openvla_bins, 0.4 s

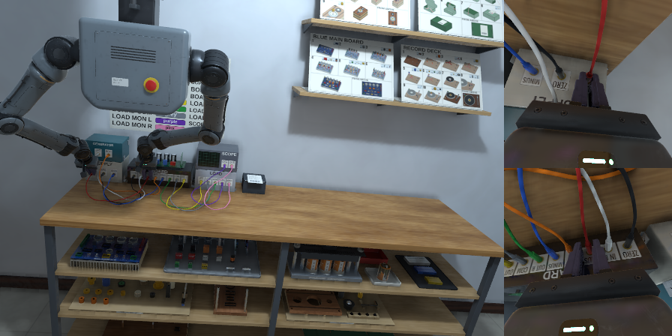R -522 43 1849, -13 71 69, -99 -9 -10, 20. L -793 18 1826, -13 49 86, -99 -9 -10, 10. Base. Camera 1549, 11 -94 -32

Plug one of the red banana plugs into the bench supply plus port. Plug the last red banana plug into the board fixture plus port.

128 128 128 128 128 128 54 127 122 139 128 128 128 0 128 128 128
